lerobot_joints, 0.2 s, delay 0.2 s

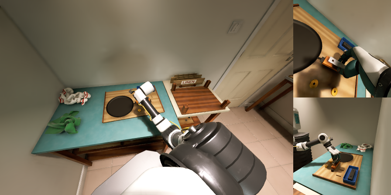R joints 15 17 96 0 -78 29, 512 -375 883, -1 0 -100, 88 -47 -1, 15, tips 15 31 124, 24 61 126, 7 62 125, -10 42 56, -22 42 51. Torso joints 391. Base. Head -38 47. Camera 62 -54 1493, 53 -42 -74, -62 -79 1
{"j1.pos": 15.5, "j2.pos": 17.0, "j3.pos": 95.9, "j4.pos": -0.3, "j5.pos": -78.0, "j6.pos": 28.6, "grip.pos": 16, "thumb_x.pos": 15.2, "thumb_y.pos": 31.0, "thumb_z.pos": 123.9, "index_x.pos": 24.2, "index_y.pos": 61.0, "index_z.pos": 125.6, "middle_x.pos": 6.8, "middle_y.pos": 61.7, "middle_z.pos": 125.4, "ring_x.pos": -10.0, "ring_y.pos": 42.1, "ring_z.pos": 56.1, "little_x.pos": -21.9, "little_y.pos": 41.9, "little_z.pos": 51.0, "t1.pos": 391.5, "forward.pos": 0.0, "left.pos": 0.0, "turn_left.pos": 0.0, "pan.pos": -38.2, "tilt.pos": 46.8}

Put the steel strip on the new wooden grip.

{"j1.pos": 15.5, "j2.pos": 16.7, "j3.pos": 94.2, "j4.pos": -1.1, "j5.pos": -76.1, "j6.pos": 29.0, "grip.pos": 1, "thumb_x.pos": 16.1, "thumb_y.pos": 44.4, "thumb_z.pos": 119.7, "index_x.pos": 22.9, "index_y.pos": 53.5, "index_z.pos": 123.3, "middle_x.pos": 5.9, "middle_y.pos": 55.1, "middle_z.pos": 123.1, "ring_x.pos": -10.4, "ring_y.pos": 41.6, "ring_z.pos": 56.7, "little_x.pos": -21.5, "little_y.pos": 41.9, "little_z.pos": 50.9, "t1.pos": 391.5, "forward.pos": 0.0, "left.pos": 0.0, "turn_left.pos": 0.0, "pan.pos": -38.1, "tilt.pos": 46.8}
